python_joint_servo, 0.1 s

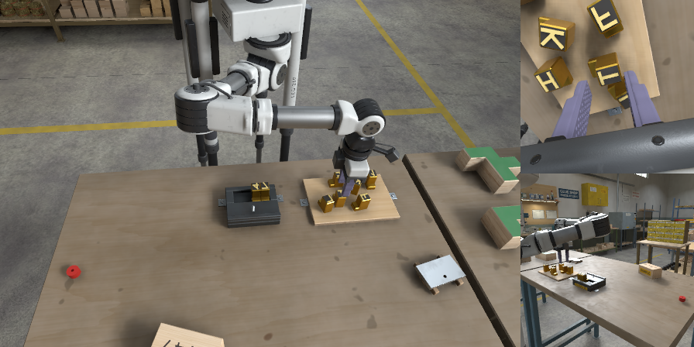R joints 52 103 -83 125 -75 88 3, 618 79 949, 0 0 -100, 94 -34 0, 36. Torso joints 611. Base. Camera 1070 -355 1623, -62 26 -74, 36 93 3
arm.servo_j([0.915, 1.804, -1.455, 2.186, -1.316, 1.528, 0.058])
arm.gripper.move(0.036)
torso.move(0.611)
base.move(0.000, 0.000, 0.000)

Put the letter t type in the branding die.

arm.servo_j([0.917, 1.799, -1.462, 2.188, -1.325, 1.524, 0.049])
